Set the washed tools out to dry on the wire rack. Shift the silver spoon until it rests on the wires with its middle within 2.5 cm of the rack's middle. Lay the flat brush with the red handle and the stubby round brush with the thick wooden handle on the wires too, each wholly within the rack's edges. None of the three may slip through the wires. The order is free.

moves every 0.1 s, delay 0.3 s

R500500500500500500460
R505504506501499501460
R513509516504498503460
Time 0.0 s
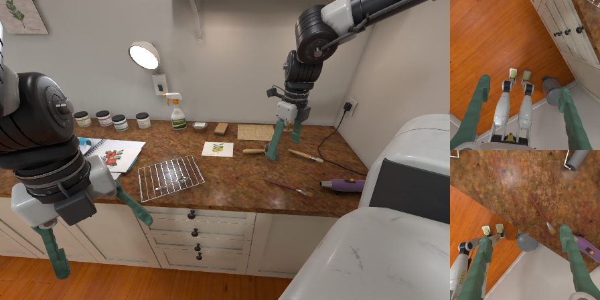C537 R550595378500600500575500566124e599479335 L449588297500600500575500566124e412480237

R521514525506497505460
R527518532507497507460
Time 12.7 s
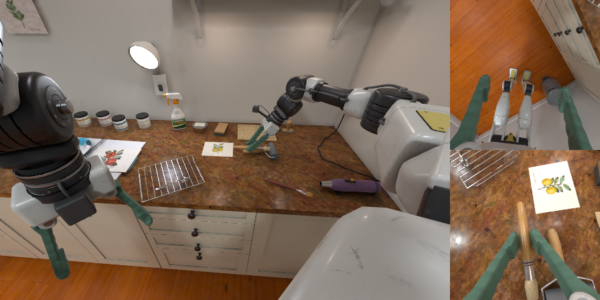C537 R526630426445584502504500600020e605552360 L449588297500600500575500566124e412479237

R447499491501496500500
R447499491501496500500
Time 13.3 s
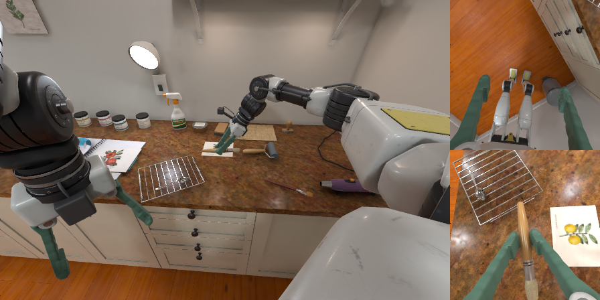C537 R490629420446584496493500600020e583554368 L449587297500600500575500566124e412479237

R447499491501495500500
R448499491500495500500
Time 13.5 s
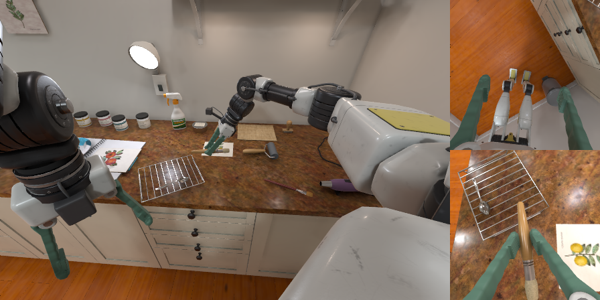C537 R479629418445584494489500599020e573554369 L449587297500600500575500566124e412479237

R448500492500496500500
R448503491501496500500e438491488
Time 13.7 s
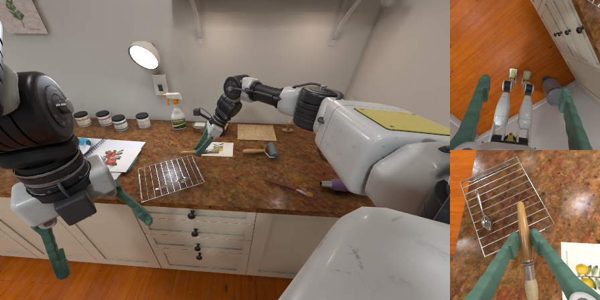C537 R467629416446584492486500599020e563554370 L449587297500600500575500566124e412479237

R452508492501496500500e437492483
R461512494501497500500e441499479
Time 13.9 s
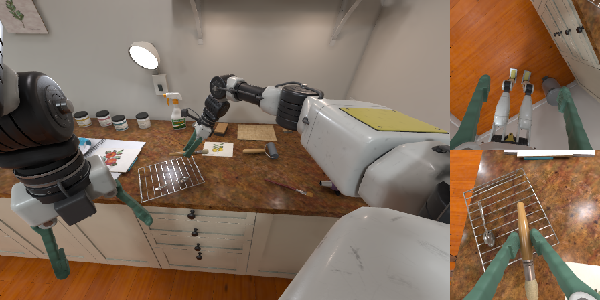C537 R456629414446583490482501598020e550553369 L449587297500600500575500566124e412479237

R471518496e449509477
R481521499501499500500e465513480
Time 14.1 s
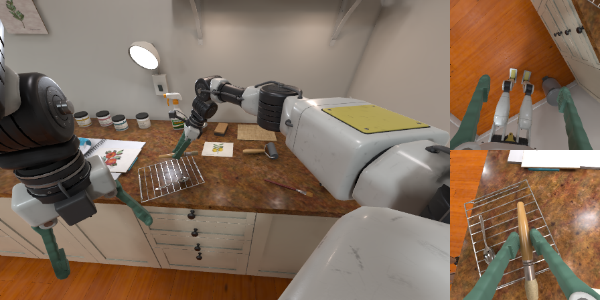C537 R444630412446583488478500598020e536552366 L449588297500600500575500566124e412480237

R491524500e480516487
R497522501e492515493
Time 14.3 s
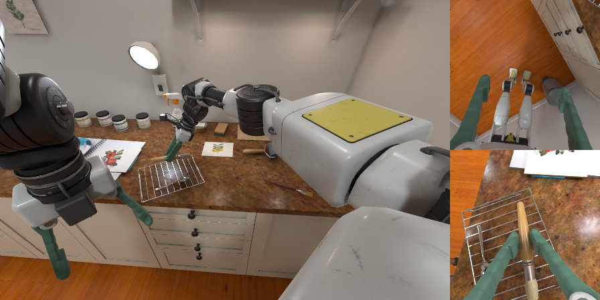C537 R437633411447584487476500597020e522551361 L449588297500600500575500566124e412480237

R499517501e497512496
R500508501e499506499
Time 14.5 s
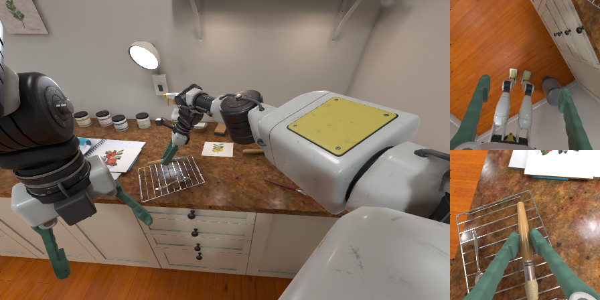C537 R434638410447584486475500597020e514554357 L449588297500600500575500566124e412480237

Re500502500
R500500500
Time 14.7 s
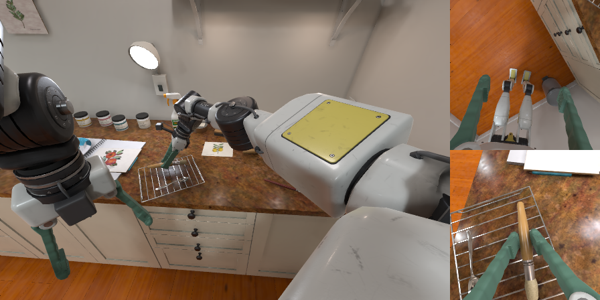C537 R433643410447584487475500597020e512558355 L449588297500600500575500566124e412480237

hold
hold
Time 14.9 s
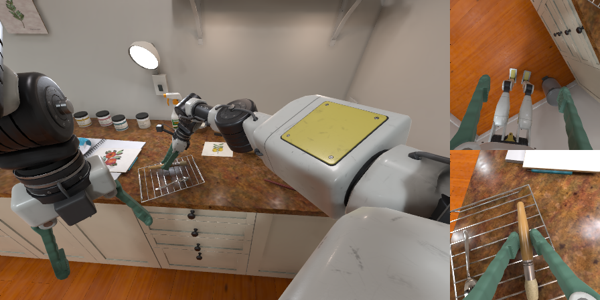C537 R433644410447584487476500597020e511559354 L449588297500600500575500566124e412479237

hold
R500499500500500500520
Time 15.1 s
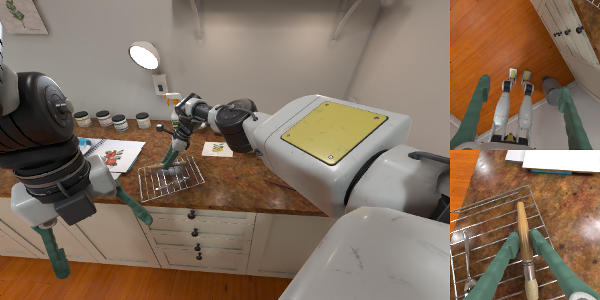C537 R433644411447584487476500597020e511559354 L449588297500600500575500566124e412479237

R500498500
hold
hold
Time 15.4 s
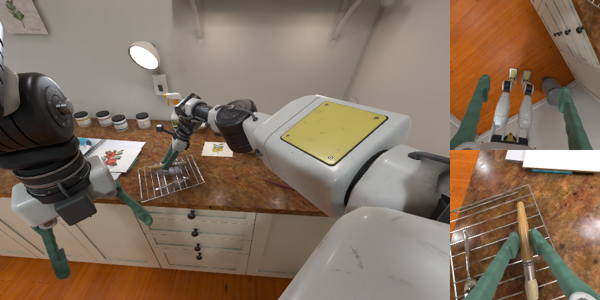C537 R433644411447584487476500597020e511559354 L449588297500600500575500566124e412480237

hold
hold
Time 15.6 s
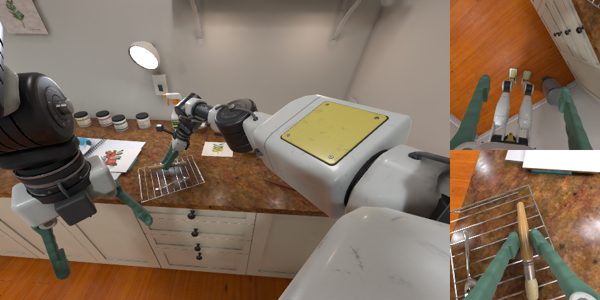C537 R433643411447584487476500597025e511559354 L449588297500600500575500566124e412480237

R501488499
R501477497500499499500e508482508
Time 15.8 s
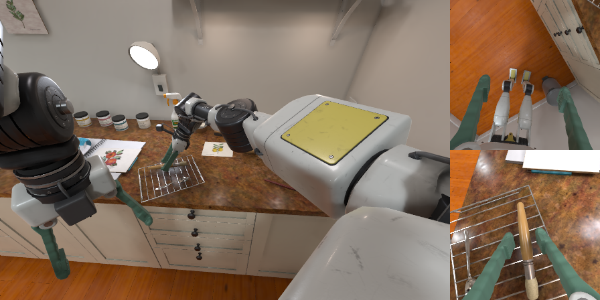C537 R433643411447584487476500597040e511559354 L449588297500600500575500566124e412480237

R503475492e522481515
R506480485500498499500e535485520
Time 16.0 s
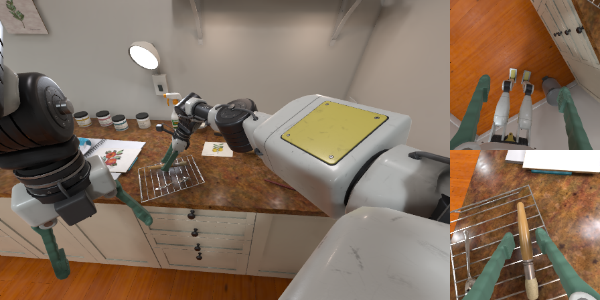C537 R433643411447584487476500597040e511559354 L449588297500600500575500566124e412480237

R507480484500497499500e537487519
R508483479500496499500
